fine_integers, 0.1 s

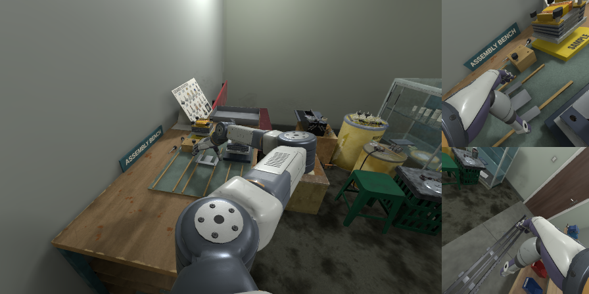R 625 1 275, 0 0 -100, 100 0 0, 96, tips 15 -12 123, 21 106 124, 4 106 125, -13 107 122, -28 104 102. L 90 849 45, 4 17 -99, 85 -53 -6, 96, tips 15 18 120, 21 -112 121, 4 -112 122, -12 -113 118, -28 -110 98. Base. Head 83 31. Camera 61 89 558, 10 85 -52, 99 -12 0
62451,115,27543,-22208,-22217,3,9600,1494,-1204,12306,2111,10565,12424,395,10633,12532,-1255,10668,12163,-2814,10436,10223,9041,84884,4495,-26329,-14490,-1698,9600,1500,1788,11986,2126,-11179,12053,406,-11214,12195,-1226,-11327,11825,-2814,-11013,9829,0,0,0,14496,5490

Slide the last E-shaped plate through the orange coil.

62456,104,27535,-22207,-22215,5,9600,1492,-1200,12307,2112,10562,12425,393,10631,12533,-1256,10666,12164,-2815,10434,10224,9005,84922,4295,-26338,-14498,-1717,9600,1485,1772,11990,2125,-11153,12008,406,-11196,12199,-1219,-11305,11880,-2804,-11019,9838,14,-5,0,14491,5491
